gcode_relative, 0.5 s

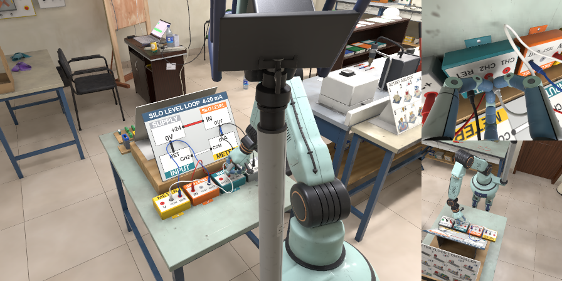R 487 -57 65, 32 33 -89, 52 73 45, 6, tips 0 -7 129, 12 5 134, -12 4 133. Base. Camera -372 534 907, 73 -42 -54, -52 -86 -2

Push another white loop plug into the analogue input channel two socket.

G91 G1 X-0.6 Y-0.6 Z-3.3 A-0.9 B0.6 C0.1 S0.0
